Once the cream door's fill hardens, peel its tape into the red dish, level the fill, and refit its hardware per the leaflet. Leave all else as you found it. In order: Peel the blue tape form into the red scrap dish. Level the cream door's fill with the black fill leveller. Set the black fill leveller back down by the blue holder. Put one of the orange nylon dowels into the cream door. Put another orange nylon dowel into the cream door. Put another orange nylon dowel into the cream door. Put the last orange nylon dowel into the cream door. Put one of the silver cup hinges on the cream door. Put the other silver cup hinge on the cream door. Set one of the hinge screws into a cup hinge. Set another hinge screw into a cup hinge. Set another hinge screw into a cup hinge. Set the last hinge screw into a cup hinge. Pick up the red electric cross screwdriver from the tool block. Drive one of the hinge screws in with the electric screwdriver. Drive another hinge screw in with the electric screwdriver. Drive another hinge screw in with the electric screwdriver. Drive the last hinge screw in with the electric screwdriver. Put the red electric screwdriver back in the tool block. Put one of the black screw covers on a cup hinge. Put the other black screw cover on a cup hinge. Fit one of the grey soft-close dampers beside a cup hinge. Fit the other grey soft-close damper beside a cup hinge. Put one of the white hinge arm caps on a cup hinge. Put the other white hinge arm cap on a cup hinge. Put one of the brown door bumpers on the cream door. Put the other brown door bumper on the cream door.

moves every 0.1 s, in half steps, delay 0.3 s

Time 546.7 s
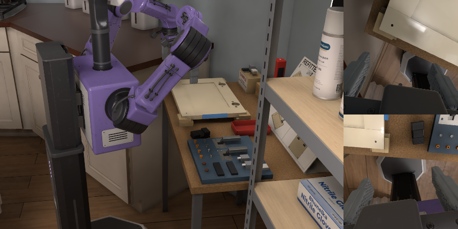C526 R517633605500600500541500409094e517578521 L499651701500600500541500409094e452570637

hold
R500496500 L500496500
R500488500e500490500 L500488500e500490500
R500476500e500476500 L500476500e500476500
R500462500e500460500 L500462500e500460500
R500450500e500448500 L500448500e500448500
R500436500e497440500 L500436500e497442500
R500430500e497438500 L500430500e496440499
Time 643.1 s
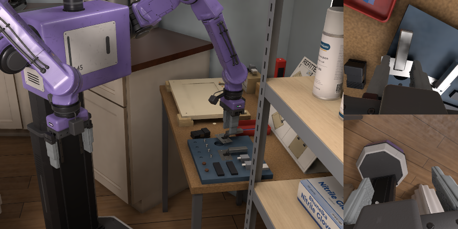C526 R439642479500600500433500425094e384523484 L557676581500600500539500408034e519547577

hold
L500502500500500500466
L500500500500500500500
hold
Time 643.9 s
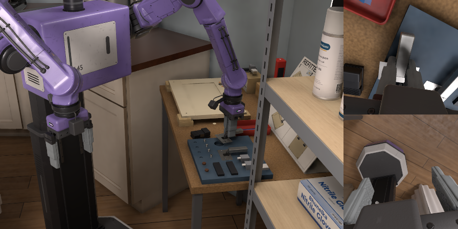C526 R439641479500600500433500425094e384524484 L557679581500600500539500408017e520549576

L500442506
L503414531e460440511
L506402559
L509414596500502500500
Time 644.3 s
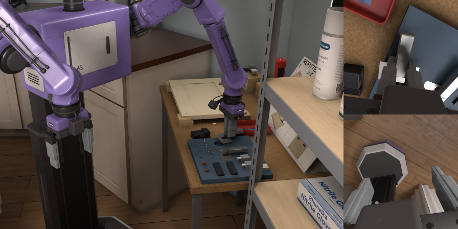C526 R439642479500600500433500425094e384523484 L557677581500600500539500408017e518546577

L512434622501506501500
L515456641501508501500
L516474648501510501500
L516484651500510500500
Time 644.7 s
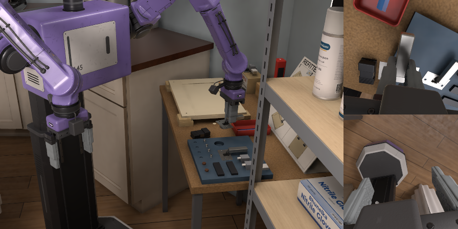C526 R439642479500600500433500425094e384523484 L558664590500600500538500408017e514537583

L515492653500510500500
L513496654500510500500e534504590
L515498656501508501500e533510589
L516500654503508500500e530514586
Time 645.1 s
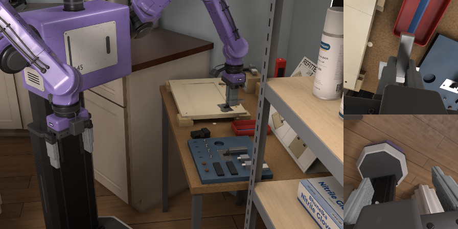C526 R439642479500600500433500425094e384523484 L560659612500600500534500406017e519533597

L516500654503508500500e529518590
L515500653501508499500e524520592
L516500654501508499500
L516500654500508500500
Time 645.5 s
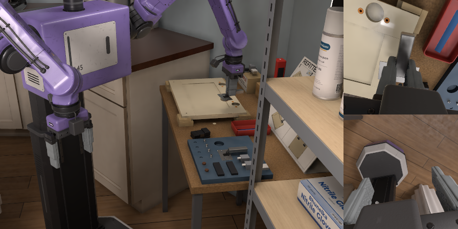C526 R439641479500600500433500425094e384523484 L563659635500600500529500404017e524535611

L516500654500508500500
L515500653501510501500
L515500653503510500500
L515500653503510500500
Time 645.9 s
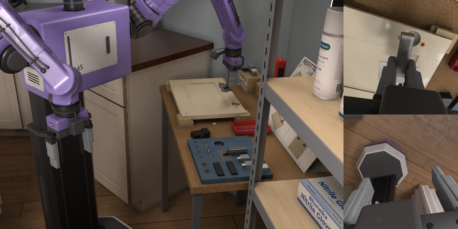C526 R439641479500600500433500425094e384523484 L566659658500600499525499403017e527539626

L515500653501508499500
L515502650501508499500
L515508644501508499500
L510522617
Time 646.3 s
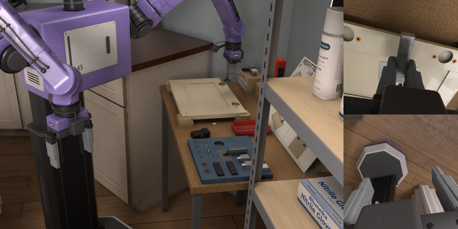C526 R439641479500600500433500425094e384523484 L568659681499600500520500402017e528546639

L509532585
L504530549
L503518523
hold
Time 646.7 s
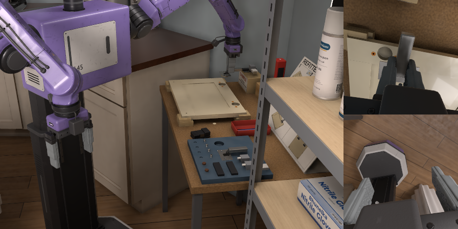C526 R439641479500600500433500425094e384523484 L570661702500600499516499401017e528556652

hold
hold
hold
L496516499
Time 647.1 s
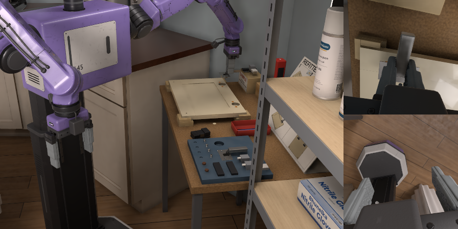C526 R439641479500600500433500425094e384523484 L571664707500600500516500401017e528559654

L492530497500502500500
L487542496
L486544494
L490536496
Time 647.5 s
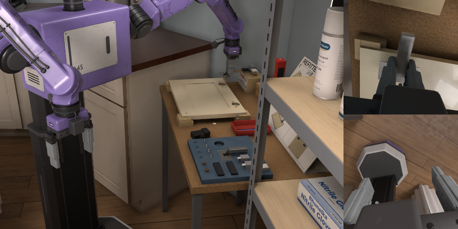C526 R439641479500600500433500425094e384523484 L571665707500600500516500401017e528560654

L494526497
L497518500
L499516499
L500514500
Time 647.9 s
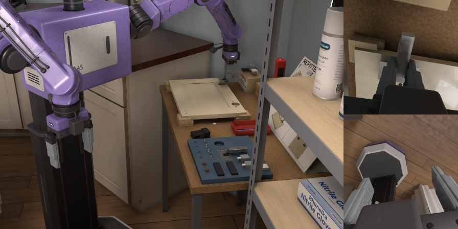C526 R439641479500600500433500425094e384523484 L569671706500600500515500401017e528563656

L500516500
L500516500
L500514500
L500510500
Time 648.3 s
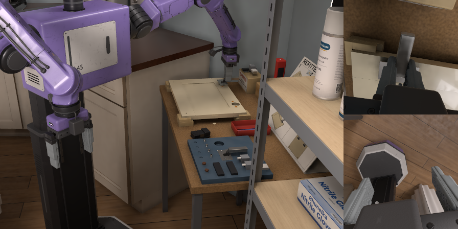C526 R439641479500600500433500425094e384523484 L569674706500600500515500401017e528565656

hold
hold
hold
hold
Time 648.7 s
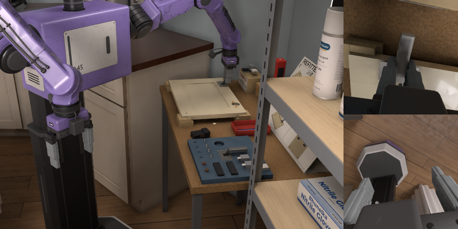C526 R439641479500600500433500425094e384523484 L569676706500600500515500401017e528566657

L499500499500500500515
L500498500
hold
hold
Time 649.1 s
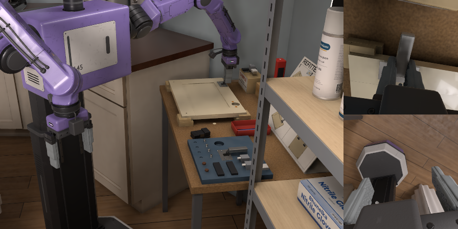C526 R439642479500600500433500425094e384523484 L569676706500600500515500401017e528566657

hold
hold
hold
L500476492
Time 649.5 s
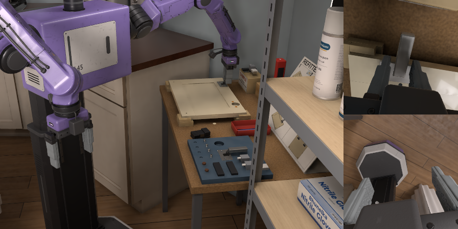C526 R439641479500600500433500425094e384523484 L569676706500600500515500401032e528566657

L499456479
L496450445
L491462407
L488478376
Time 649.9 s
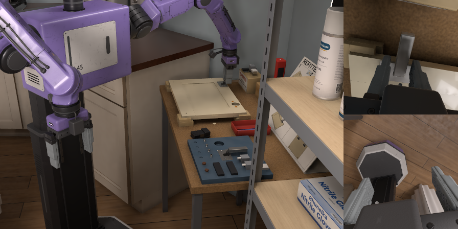C526 R439641479500600500433500425094e384523484 L569675706500600500515500401032e528564656

L487490360
L487496354
L487498352e505452415
L487500352
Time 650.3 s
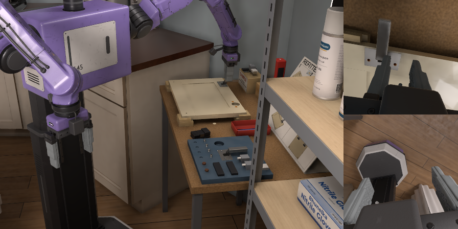C526 R439641479500600500433500425094e384523484 L568669692501600500515500401032e529553646

L485500350499500501500
L485500350
L487500352
L485500353
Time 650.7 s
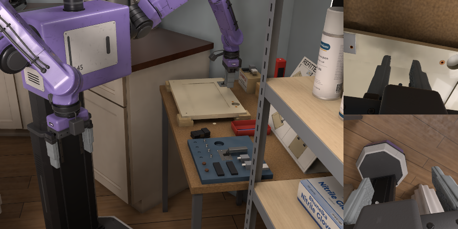C526 R439641479500600500433500425094e384524484 L566669670500600501515500401032e530545633

L485500353
L487500352
L487500352
L487500352
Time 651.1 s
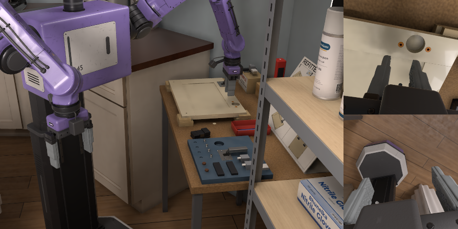C526 R439641479500600500433500425094e384524484 L564668647500600500515500401032e529541620

L487500352
L487500352
L487500352
L485500353e466504398
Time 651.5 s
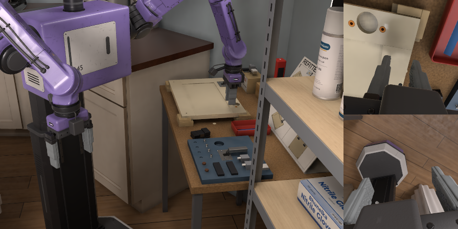C526 R439641479500600500433500425094e384524484 L562668625500600500515500401032e527539606

L487500352
L487500352
L487500352
L487500352
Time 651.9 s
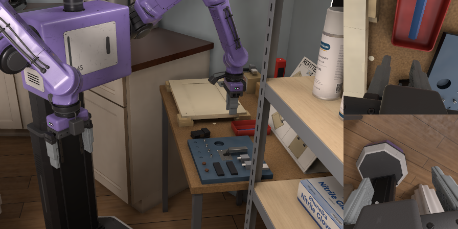C526 R439641479500600500433500425094e384523484 L560668602500600500516500401032e522539591

L487500352
L485502353
L487506360
L488516384
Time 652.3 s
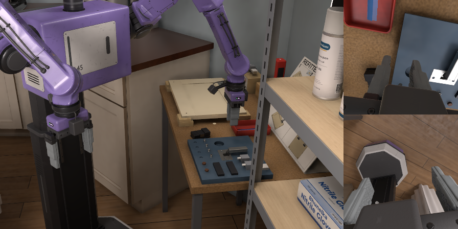C526 R439642479500600500433500425094e384523484 L559668580500600500515500401032e514542577

L493524414
L494522449
L497514475
hold
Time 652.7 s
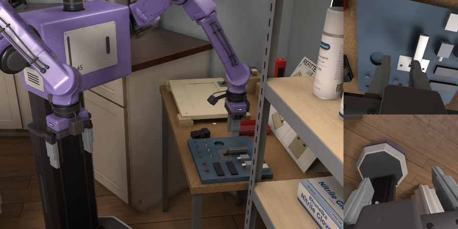C526 R439642479500600500433500425094e384523484 L557670560500600501515501401032e509547567

hold
hold
L500520500
L500538500
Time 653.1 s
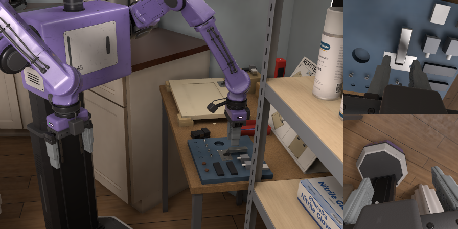C526 R439641479500600500433500425094e384523484 L556672555500600500515500401032e508549566

L500552500e518538490
L500552500e516538490
L500540500
L500526500
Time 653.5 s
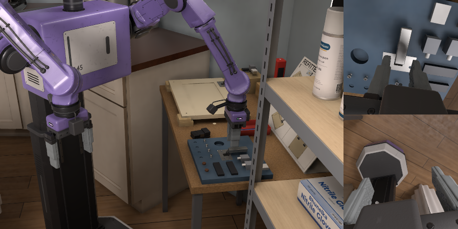C526 R439641479500600500433500425094e384523484 L556675555499600500515500401032e510552565

hold
hold
hold
L500502500500500500468
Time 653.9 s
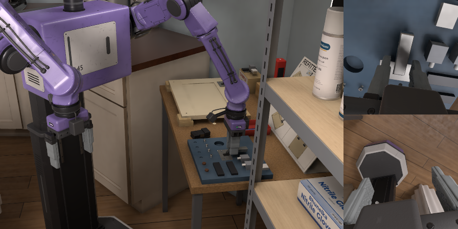C526 R439642479500600500433500425094e384524484 L556681555500600500515500401032e512556564

hold
hold
hold
hold
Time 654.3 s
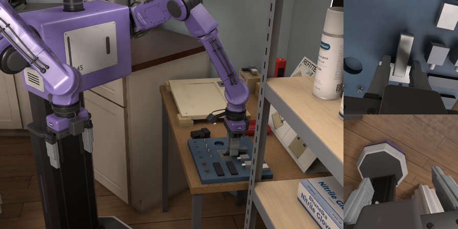C526 R439641479500600500433500425094e384524484 L556682555500600500515500401017e512556564

hold
L499474501
L500446506
L506414523
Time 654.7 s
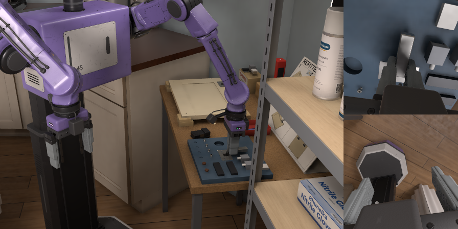C526 R439641479500600500433500425094e384524484 L556682555500600500515500401017e512556564

L511398548
L520404582
L527422609
L532444627
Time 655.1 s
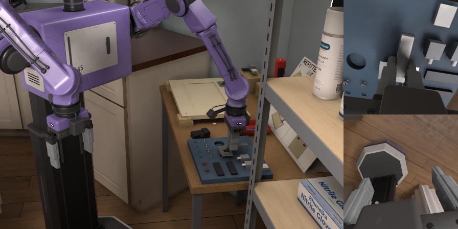C526 R439642479500600500433500425094e384524484 L556674556500600500515500401017e509548566

L533462637e529462568
L533474640e536474569
L533482643e540482571
L533490643e544488575
